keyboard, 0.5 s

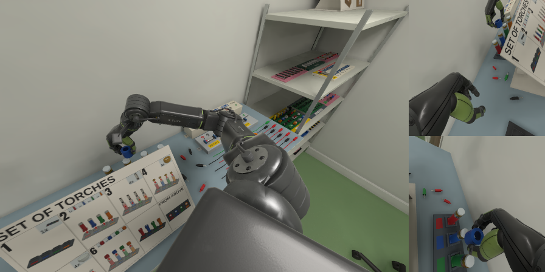R -298 440 371, 0 100 3, -99 0 14, 32, tips 15 22 124, 24 69 126, 6 68 125, -10 42 59, -21 40 54. L -557 391 25, 0 100 0, -2 0 -100, 13, tips 15 -27 124, 15 -66 125, 7 -44 74, -10 -40 66, -21 -39 60. Base. Head -59 44. Camera 622, 0 70 72, 100 0 0

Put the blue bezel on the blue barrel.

R> a17 f10 s7 q5 x15 thumb -1 3 0 index 0 -2 -1 middle 0 -2 -1 ring 0 1 -2 little -1 0 -2 L> x1
